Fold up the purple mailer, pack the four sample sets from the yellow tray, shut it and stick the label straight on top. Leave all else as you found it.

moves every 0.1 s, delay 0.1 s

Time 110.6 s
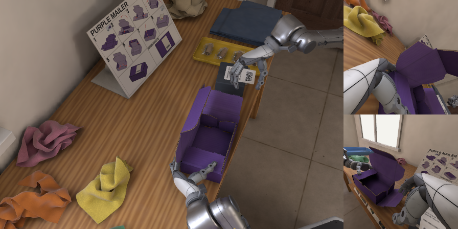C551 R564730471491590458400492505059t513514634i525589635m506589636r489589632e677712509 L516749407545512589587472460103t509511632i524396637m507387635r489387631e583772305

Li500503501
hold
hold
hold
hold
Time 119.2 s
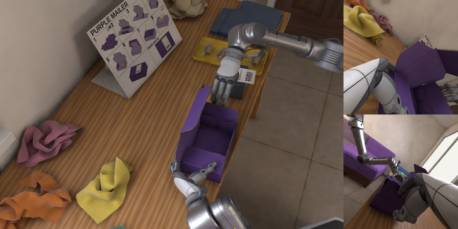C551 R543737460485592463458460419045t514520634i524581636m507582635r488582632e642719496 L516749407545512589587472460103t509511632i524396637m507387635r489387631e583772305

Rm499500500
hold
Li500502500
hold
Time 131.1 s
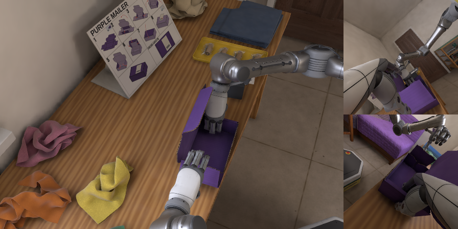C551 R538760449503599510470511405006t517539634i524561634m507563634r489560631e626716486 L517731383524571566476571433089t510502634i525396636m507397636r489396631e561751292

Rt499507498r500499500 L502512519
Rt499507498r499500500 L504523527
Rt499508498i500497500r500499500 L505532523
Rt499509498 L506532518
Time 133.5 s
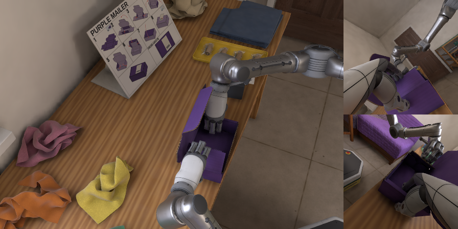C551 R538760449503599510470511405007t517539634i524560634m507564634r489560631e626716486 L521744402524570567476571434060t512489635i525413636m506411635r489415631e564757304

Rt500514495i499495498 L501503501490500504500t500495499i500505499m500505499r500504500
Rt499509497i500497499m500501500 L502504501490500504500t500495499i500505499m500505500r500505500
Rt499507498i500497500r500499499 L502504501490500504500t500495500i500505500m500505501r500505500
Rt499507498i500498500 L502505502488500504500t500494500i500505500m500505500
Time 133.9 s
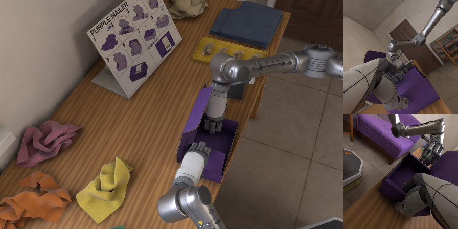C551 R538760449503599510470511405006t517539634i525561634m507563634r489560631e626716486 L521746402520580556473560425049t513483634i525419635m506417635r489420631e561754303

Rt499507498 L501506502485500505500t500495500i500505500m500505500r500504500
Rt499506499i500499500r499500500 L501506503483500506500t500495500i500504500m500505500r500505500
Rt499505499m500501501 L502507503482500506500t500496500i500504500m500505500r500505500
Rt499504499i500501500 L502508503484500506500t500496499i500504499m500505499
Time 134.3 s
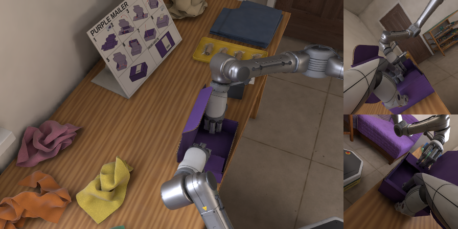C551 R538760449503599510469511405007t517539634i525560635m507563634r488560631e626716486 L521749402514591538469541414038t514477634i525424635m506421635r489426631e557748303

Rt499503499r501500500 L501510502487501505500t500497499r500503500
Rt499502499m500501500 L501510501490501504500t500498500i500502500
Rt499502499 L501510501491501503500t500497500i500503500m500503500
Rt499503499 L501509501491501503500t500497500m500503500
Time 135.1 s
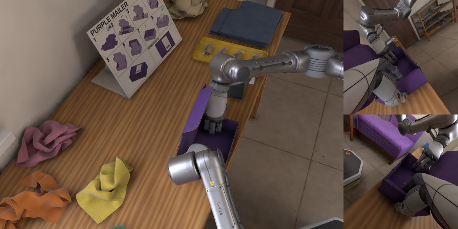C551 R538760449503599510470511405007t517539634i525561635m507564634r489560631e626716486 L521757403503600508464509407026t515471633i525430635m506429634r489430631e551740308

Rt500508498i500497499m500499500 L501504502488501505500t500494499i500505499m500503500
Rt499505499i500498500m500501500 L501503501490501504500t500493498i500505499m500503500
Rt499504499i500499500 L501502499t500492498i500505499m500503499r500501500
Rt499503499 L500502497500500500500t500490497i499506499r500502500
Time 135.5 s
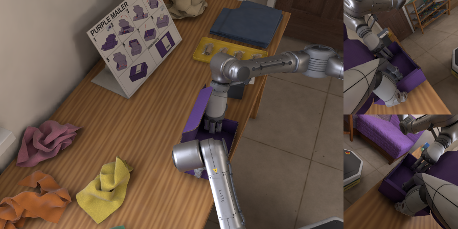C551 R538760449503599510469510405007t517539634i525561635m507563634r489561631e626716486 L521758403498600494463494407022t515470633i525432634m506432635r489431631e549736312

Rt499502499i500501500r500501500 L500503496t500489497m500504499
Rt499502499m500501500 L500503495502500499500t500489497i499507498r500502499
Rt499502500m500501501 L499503495502500499500t500488497i499509498m500505499r500502499
Rt499505499i500498500m500500501 L499503494t500488497m500506499
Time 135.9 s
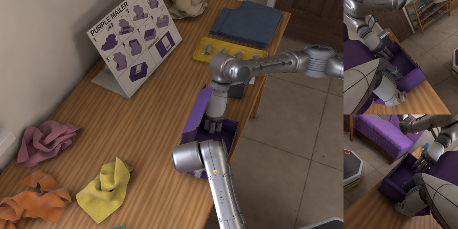C551 R538760450503599510469510405008t517539634i525562634m507564635r489561631e626716486 L521758402499600497463496407021t516468633i524431635m506431635r489432631e549736311

Rt500509497i499496499m500498499 L499503494501500500500t500487496i499511497m500506498
Rt500507497m500499499 L499504494502500499500t500487496m500508497
Rt499504499i500497500 L499504494t500486496i499513496
Rt499503499 L499503494502500499500t500485495
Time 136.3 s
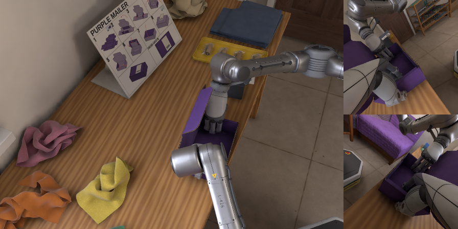C551 R538760449503599510470510405006t517540634i524562635m507563634r489562631e625716486 L521758402499600499462499407020t516467633i525431635m507431635r489432631e549737309

Rt499506498i500495499 L498502494504500499500t500484495i498514496m499509497
Rt499504499i500496499 L498501494506500498500t500484495i498515496
Rt499503499i500497499m500500501 L498500495506500497500t500483495i498516495m499510496r500503499
Rt499502499 L499500496503499499500t500483494i498518494
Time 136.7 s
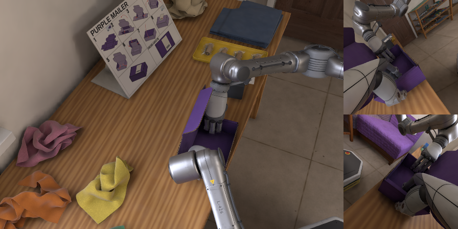C551 R538760449503599510469510405007t517540634i525562635m507564634r489562631e625716486 L521758401502600506462507408019t516465632i525430636m506430636r489432631e550739307

Rt499501500i500498500 L500503498495499502500t499483494m500511495
Rt499501500m500501500 L500506499489500504500t499482494i498519494r500504499
Rt499500500i500499500 L500508500486500505500t499482494i498517494m500510496
Rt499500500 L500509500488500505500t499480493i498517494
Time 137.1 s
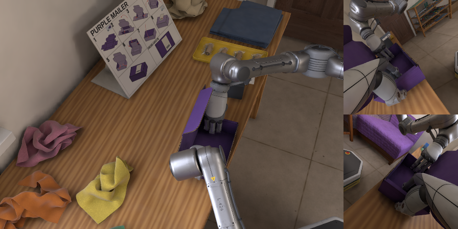C551 R538760449503599510469510405008t517539634i525562636m507564635r489562631e625716486 L521758401500600499462499407015t516464632i524433635m506433634r489434630e550738308

Lt499478492
Ri500499500 Lt502475490m500507498r500502500
Lt502474489m500507498
Lt502474489i498515494r500502500
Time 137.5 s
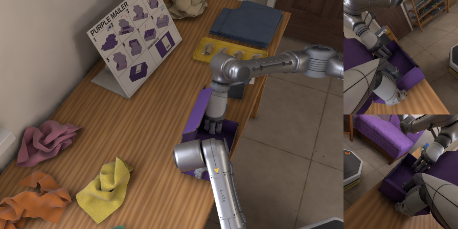C551 R538760449503599510469510405008t517539634i525562635m507565635r489562631e625716486 L521758401496600492463491408014t516465632i524435634m507435633r489436630e548735311

Lt502474489i498516494r500502499
Lt502474489m499506498r500503499
Lt503471487i498518494m499508498
Ri500501500 L501505500499500500500t502475489i498517494m499508498
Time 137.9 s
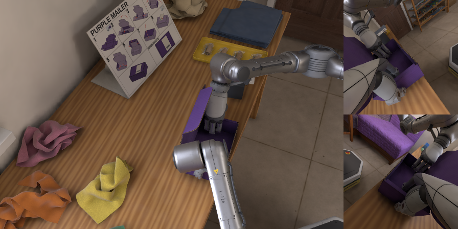C551 R538760449503599510470510405009t516538635i525561635m507565635r489562631e625716486 L520759400496600491463490408004t517458630i523438633m506438632r489438629e548735311

Rr500501500 Lt502474488i498519492m500509497
Lt502474488i499519492m500510496
Lt501478491i500515494m500508497
Lt500483494i500512496m500506498r500500501
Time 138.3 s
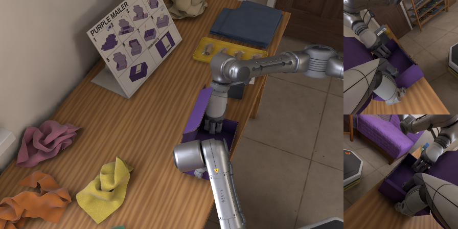C551 R538760449503599510470510405009t516538635i525562635m507565635r489563631e625716486 L520759400496599490463490408004t517459631i523439634m506439633r489439629e548735311

Lt500490497i499507498m500503499
R501501501t500501500 L500504499t500499500i500501500m500501500r500500499
R501500501t500499500m500501500 L501502499t500500499i499500500m500499500r500500499
R501498501i500501500r500501500 L501500499i499499500r500499500
R503496500499500501500t500498500i500502500m500502500r500502500 L503497498502499500500t500500499i500499499m500499499r500498500
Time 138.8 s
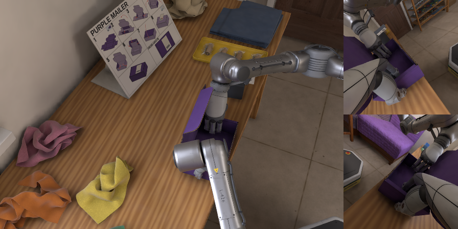C551 R538760449503599510470510405009t516538635i525563635m507565635r489563631e625716486 L520759400496599490463489408007t517461632i523438634m507439634r489439629e548735311

R506494499498501503500t500498500m500502500r500502500e507499506 L506494497504498501500m500499500r500498500
R509492498496501505500t499495500i500504500m500505500r500505500 L509491495507498502500t499503500i500496500m500495500r500495500e507511490
R510491497495501506500t499492500i500509500m500508500r500508500 L511489495508498502500t498511502i501489501m500488501r500489501
R511487497495501508500t498490500i500510500m500509500r500510500 L512486494509498503500t498511502i501487501r500489502
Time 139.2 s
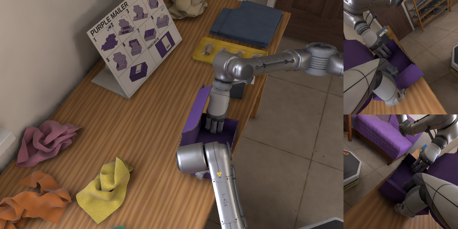C551 R539758449500600507468507405016t516535635i525566635m507568635r489566631e629716489 L522758400495600495465494407011t517462631i523436634m507436634r489436629e549737308

R513479497494501510500 L513477493512498505500t499508502i501493501m500493501
R516471497493501513500t500500499i500499500m500499500r500501500 L515469492514497506500t500501502i501500501m500500501r500499501
R517466496493501515500t500499499i500501500m500501500r500502500 L515466491514496505500m500501501
R516469492494506512500t499495500i500505500m500504500r500505500 L512472489510493500500
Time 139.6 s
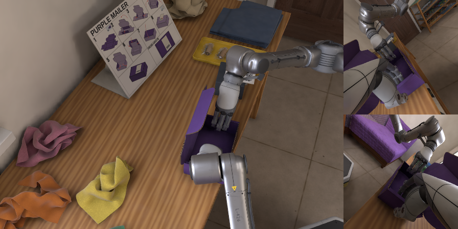C551 R544750448486599500467495406032t515527634i525575635m507576635r489575631e639718495 L527749398489599511468507406032t515473634i524425635m507425635r489425631e553742300

R513478486497515504500t499493500i500507500m500506500r500507500 L508482485505487492500
R511487480499522498500i500504500m500503500 L504490482501482485500
R509491476500525496500 L503494480500480482500t500501500
R507493476499525496500 L503495480499480482500
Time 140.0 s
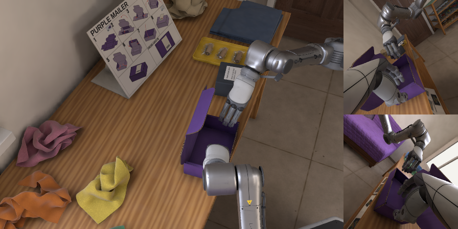C551 R549740443477597499451488414043t514521634i525580635m507581635r489581631e647719499 L530740392494598518486517403029t515472634i525427636m507426635r489426631e556745293

R503495477499524496500 L503495480499480483500e507507491
R498497479498522496500 L501495481499480482500
R491499482498520497500 L498496483499481482500
R486502484497519498500 L493496487501481483500
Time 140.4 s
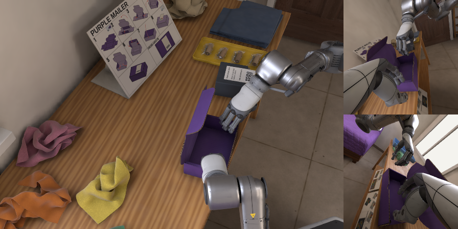C551 R550738434484599505424490435043t514521634i525580635m507581635r489582631e643721496 L532739384514597518518516403030t515473634i525427636m507426635r489426631e559747289

R482503485496518499500 L488497491505481484500
R480503485496518499500 L484497495509481485500
R479503486496518499500 L479497498510481485500
R482508489497515498500 L476498500510481485500
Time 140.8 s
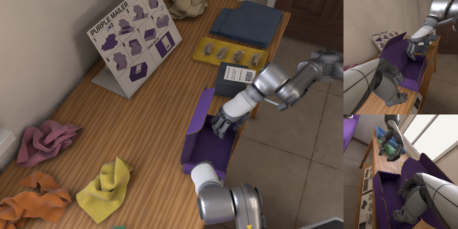C551 R543740428488599503410490458043t514521634i525580635m507581635r489582631e635725489 L527737381530590530547513413030t515473634i525427636m507426635r489426631e562750286

R487518495498508497500 L475498501510481485500
R492526501499502496500t499497500i500504500m500503500r500503500 L475498502511480485500
R494529503499500496500t499494500i500507500m500507500r500506500 L475498502511480486500e509514515
R495528502498500496500t499491500i500509500m500509500r500509500 L476498502510481486500
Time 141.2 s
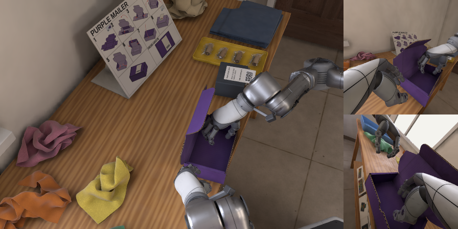C551 R537746425493600501404493471045t514520634i525581635m507581635r489582631e630729483 L517736382538577552571511431030t515473634i525427636m507426635r489426631e565755289

R497526502499500497500 L476498502510481486500
R499520502 L476498502510480485500
R500511501 L476498503511480485500
R501502500499500500500 L481498503509484488500
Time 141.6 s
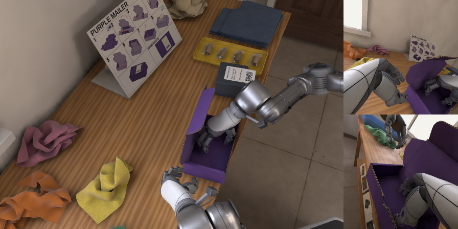C551 R535757426498600500404498471062t512512634i525590635m507590635r489591631e630733481 L506734383536560572588502453030t515473634i525427636m507426635r489426631e568760294

L490498501504491494500
R501499500500500500500
L501499501500499501500
L502499501
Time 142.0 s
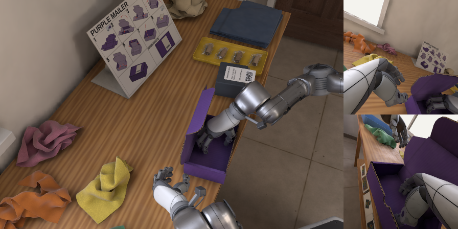C551 R535758426498600499404498471063t512511634i525590635m507590635r489591631e631734481 L501734384532550581594494467030t515473634i525427636m507426635r489426631e570762298

hold
hold
L501499500
R502497500
hold
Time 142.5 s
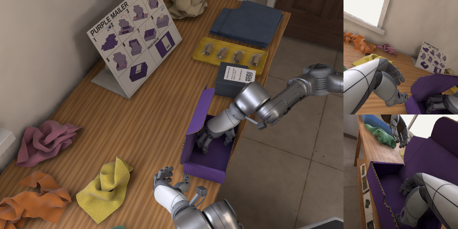C551 R535758426498600499404498471063t512511634i525590635m507590635r489591631e631734481 L501734385531550581594495467030t515473634i525427636m507426635r489426631e570762298

hold
hold
R502505500 L485501508500500502500
R502511499500499500500 L470503517501499503500
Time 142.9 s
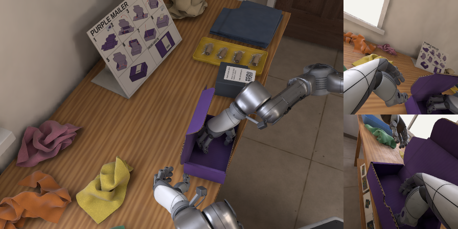C551 R535757426498600499404498471063t512511634i525590635m507590635r489591631e631733481 L501734385531550581594495467030t515473634i525427636m507426635r489426631e570762298

R502516499 L473504523
R502515499 L486503525501499502500
R503514500 L500502527
L507503526
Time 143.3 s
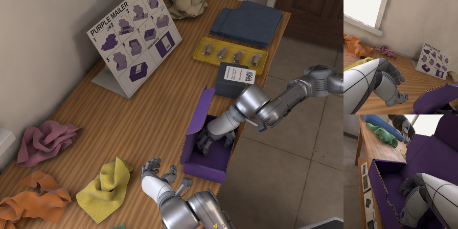C551 R535760425498600500405498470063t512511633i525590635m507590635r489591631e631735480 L492735394529550582595498467030t515473634i525427636m507426635r489426631e566758305

R503513500499500501500t500500501 L514503518
L518502507
Rm500501500 L520501499
L521501496
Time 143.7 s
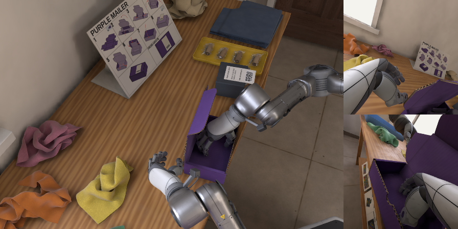C551 R535760425499600500405499470063t512511634i525591635m507590635r489591631e630734480 L497736400528550582595499468029t515472634i525427636m507426635r489426631e568761309

Rm500501501 L521503497
Rt500500501 L520504499
Rm499501501 L519503504
Ri500501500 L518502509i500501500m500501500e509507508
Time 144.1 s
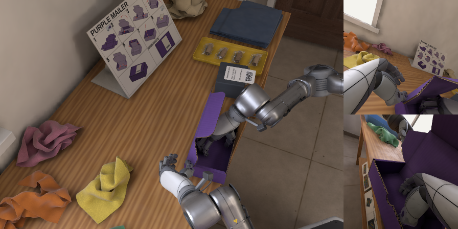C551 R535760425499600500405499470063t512511634i525590635m507590635r489591631e631734480 L504737398528550582595499468026t516468634i525427636m507426635r489426631e573765307

L514500515t499506501
L508497519t499504501i500502500m500502500r499502500
L503495519t500500501i500505500m500505500r499506500
L500495518t501495501i500508500m500508500r500509500
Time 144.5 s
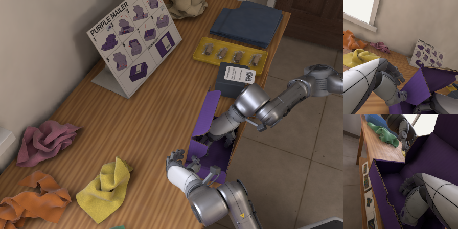C551 R535760425499600501405499469063t512511634i525591635m506590635r489591631e630734480 L510737403528550582595499468024t515469634i525428636m507428635r489428632e576767311

L499496515i500506500m500505500r500506500
L500497512t500501500i500506500m500505500r500505500
L501498510t500496498i500503499m500501499r500505500
Rm500502500 L501499509t501493498i500503498m500501499
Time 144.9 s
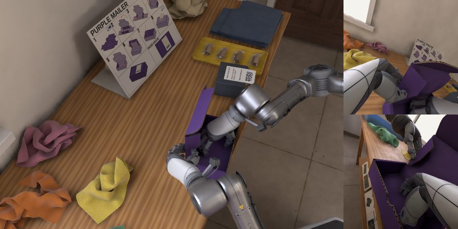C551 R535760425499600501405499469063t512511634i525591635m506590635r489591631e630734480 L510736408528550582595499468015t516467634i525436636m507436636r488436632e575766315

L501499509t501491498i500503499m500501499r500504500
L501499508t500492498r500502499
Ri500499500 Lt500493498i499503499m500502499r500503499
Rt500499501 L500499503t500494499i499504499m500502500r500503499
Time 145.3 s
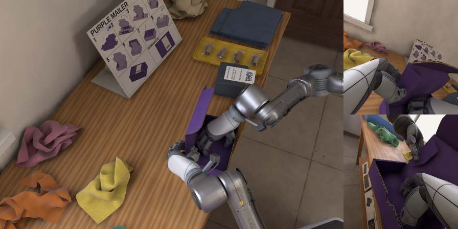C551 R536760425499600501405499469063t512511634i525591635m506591635r489591631e630734480 L510736411528550582595499468007t517461633i525438635m507437634r488440631e574766317

Lt499494499i499504499
Lt500495499i500503499m500501500
Rm500501501 L501499499t500499500i500500499m500500499r500500499
Rt500499500 L500500497t500501500i500499500m500499500r500499500
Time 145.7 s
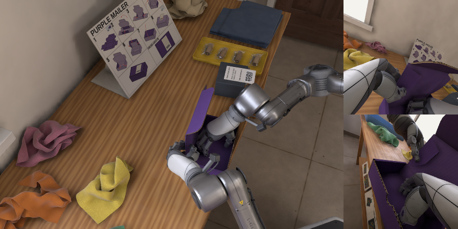C551 R535760425500600501405500470063t512511634i525591635m506591635r489591631e630734480 L510736411528550582595499468004t517459633i524440634m507439634r488441631e574766317

L500500494t500502499i500498500m500498500r500499500
L499500492t500499499i500501500m500501500r500502500
L495499485i500501500m500501500r500501500
Rt500498500 L491498478t500498500i500500499m500499500r500500499
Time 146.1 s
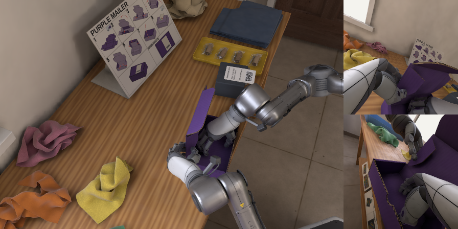C551 R536760425499600500405499470063t512512634i525590635m506591635r489591631e630734480 L510736408528550582595499468010t516463633i525437635m507437634r488438632e575766315

L488497471t500502500i500496500m500494500r500496499
L487496469t498510500i500489500m500489500r500490500
L492497479t498514501i500486501m500487501r500489500
Rt500499501m501501501 Li500489501r500488500
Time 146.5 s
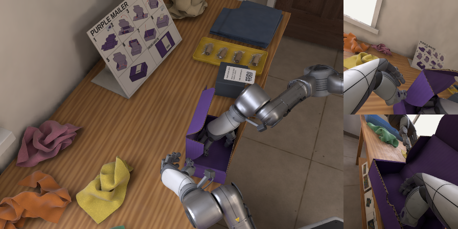C551 R535760425499600501405499470064t512511633i525590635m506591635r489591631e631734480 L505735397528550582595499468023t516468633i525430635m507429634r488432631e573765308

L500500500m500495501r500491500
Lt500502500
Rm500501500 Lt500501500
Lt500501500
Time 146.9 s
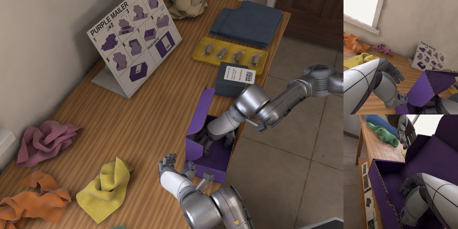C551 R535760425499600501405499470063t512511634i525590635m507591636r489591631e631734480 L505735396528550582595499468038t514476634i525422636m507422635r488421631e572765306

L499500500
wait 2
L500500501
Rm500500501
hold
R502507501t500503500i500496500m500497500r500496500 L511501495497501503500t500502500i500498500m500498500r500498500
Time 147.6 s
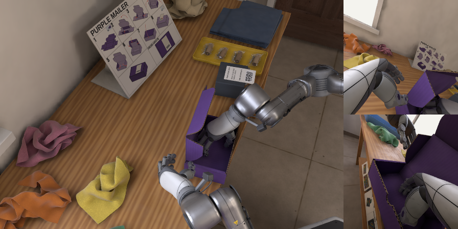C551 R535760425499600501405499470063t512511634i525590635m506591635r489591631e630734480 L504735396528550582595499468039t514477634i525422636m507422635r488421631e572765306

R503496501t501507500i500495500m500495500r500495500 L530502486492504509500
R504485501499499502500t502510500i500495500m500493500r500495500 L545502479488506513500m500498500
R505475500499499503500t501504500i500495500r500495500 L552500477487507514500t500501500
R506470499500500504500t501503500i500495500m500495500r500495500 L552500478487507514500e514505473
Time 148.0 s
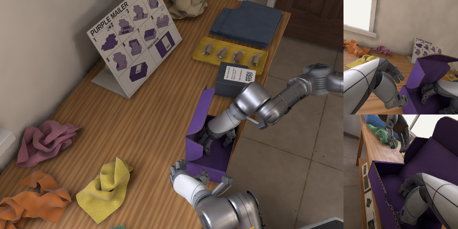C551 R536757426498600500405498469050t513519634i525585635m506585635r489586631e631733481 L516736390525562574593507463043t514478634i525420636m507419636r488419631e575767300

R507470498501500505500t500507499i500495499m500497499 L548502481487507514500
R510468500501501505500t501520496i499490498m500494498r500495500 L540502491486507513500
R514467503500503506500t500499500i500498500m500498500r500498500 L531501505485506512500
R523472513495508505500t499496501i500498501m500497501r500496500 L523499519483505511500
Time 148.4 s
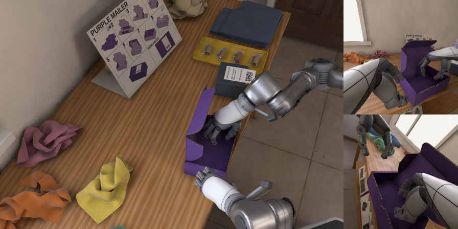C551 R539744425491600501405492470030t516531632i524576634m506579634r489580631e631729484 L533738383516579560587517454043t514479634i525420636m507419636r488419631e580768290

R533483527488514503500t499497502i500499501m500497501r500495500 L516498528483504510500
R538494538483517501500t500502501i500497501m500496501 L513497532483504510500
R534498541480516501500t500501500i501500500m500499500 L512498533483504510500
R527500541477514501500t501517496i499490498m500494499 L510498533483505510500
